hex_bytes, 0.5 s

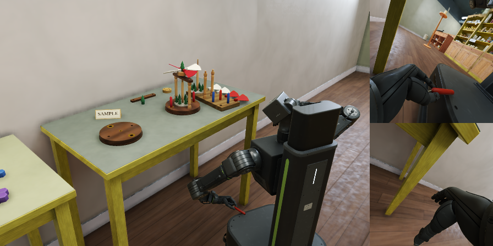R 576 841 1660, 0 100 0, -30 0 96, 81, tips 13 -10 103, 18 89 104, 3 90 105, -11 90 102, -24 88 86. L 301 1262 1428, 66 33 -67, -71 0 -70, 3, tips 13 -27 104, 13 -50 105, 6 -37 56, -8 -34 50, -18 -34 45. Base. Camera 1521, 0 44 90, 100 0 0

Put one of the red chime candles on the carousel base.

8008008008008008000008008008008008008008008008008008008008008008008677FE7E5800800800FFF800800800800800800800800800800800800800800800800800800
